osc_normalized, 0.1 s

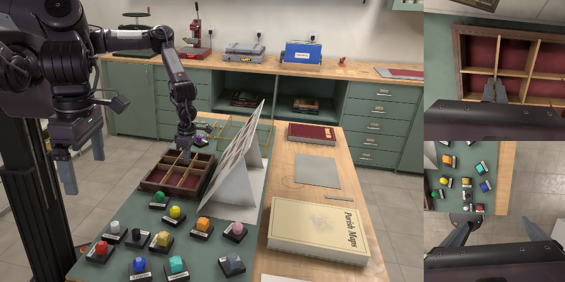R 389 -476 344, 0 0 -100, 0 -100 0, 110. L 491 93 42, 0 0 -100, -16 -99 0, 3. Base. Camera 668 -970 673, -7 89 -45, 100 9 2

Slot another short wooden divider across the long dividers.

[0.000, 0.000, 0.000, 0.000, 0.000, 0.000, -1.00, 0.000, 0.000, 0.000, 0.000, 0.000, 0.000, 0.76, 0.000, 0.000, 0.000]
